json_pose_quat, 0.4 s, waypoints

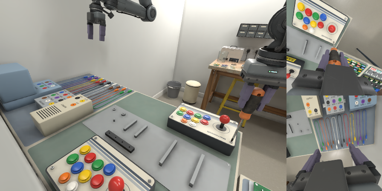R 275 -290 325, 17 0 -99, 0 -100 0, 94. L 301 462 209, -5 0 -100, -27 96 1, 32. Base. Camera 753 401 400, -71 -52 -48, -60 80 4
{"right": {"position": [0.275, -0.290, 0.325], "rotation": [0.000, -0.996, -0.001, -0.085], "gripper": 0.094}, "left": {"position": [0.301, 0.462, 0.209], "rotation": [0.025, 0.136, -0.990, -0.003], "gripper": 0.032}, "base": [0.000, 0.000, 0.000]}

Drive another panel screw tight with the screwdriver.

{"left": {"position": [0.302, 0.461, 0.210], "rotation": [0.025, 0.567, -0.823, 0.006], "gripper": 0.023}}
